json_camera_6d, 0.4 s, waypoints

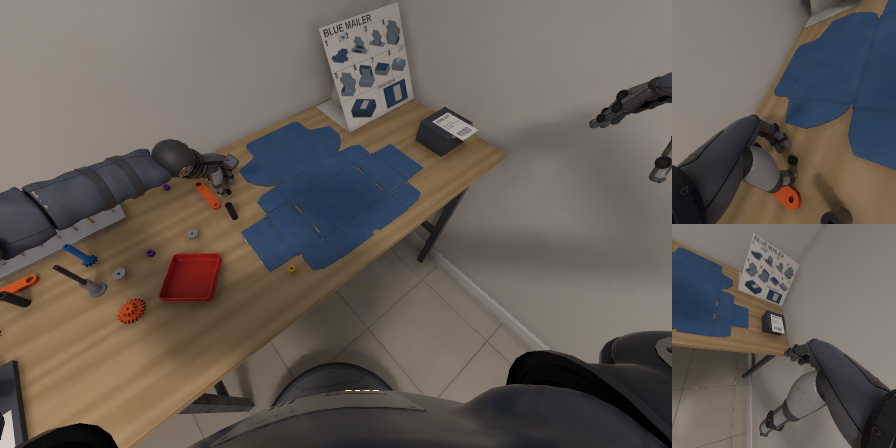R 429 -116 400, 0 56 83, -14 -82 55, 96, tips 15 -12 123, 21 106 124, 4 106 125, -13 107 122, -28 104 102. L -305 -104 753, -1 57 82, 2 82 -57, 29, tips 15 -25 125, 23 -69 125, 6 -69 125, -10 -40 66, -22 -39 59. Base. Camera 1395, 0 -56 -83
{"right": {"position": [0.429, -0.116, 0.400], "rotation": [-0.990, 0.113, -0.078, -0.138, -0.820, 0.555], "gripper": 0.096, "thumb": [0.015, -0.012, 0.123], "index": [0.021, 0.106, 0.124], "middle": [0.004, 0.106, 0.125], "ring": [-0.013, 0.107, 0.122], "little": [-0.028, 0.104, 0.102]}, "left": {"position": [-0.305, -0.104, 0.753], "rotation": [1.000, -0.010, 0.014, 0.016, 0.825, -0.565], "gripper": 0.029, "thumb": [0.015, -0.025, 0.125], "index": [0.023, -0.069, 0.125], "middle": [0.006, -0.069, 0.125], "ring": [-0.010, -0.040, 0.066], "little": [-0.022, -0.039, 0.059]}, "base": [0.000, 0.000, 0.000]}

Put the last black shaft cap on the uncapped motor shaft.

{"right": {"position": [0.429, -0.116, 0.400], "rotation": [-0.990, 0.113, -0.078, -0.138, -0.820, 0.555], "gripper": 0.096, "thumb": [0.015, -0.012, 0.123], "index": [0.021, 0.106, 0.124], "middle": [0.004, 0.106, 0.125], "ring": [-0.013, 0.107, 0.122], "little": [-0.028, 0.104, 0.102]}, "left": {"position": [-0.305, -0.095, 0.767], "rotation": [1.000, -0.010, 0.013, 0.016, 0.826, -0.564], "gripper": 0.029, "thumb": [0.015, -0.025, 0.125], "index": [0.023, -0.069, 0.125], "middle": [0.006, -0.069, 0.125], "ring": [-0.010, -0.040, 0.066], "little": [-0.021, -0.039, 0.059]}, "base": [0.000, 0.000, 0.000]}
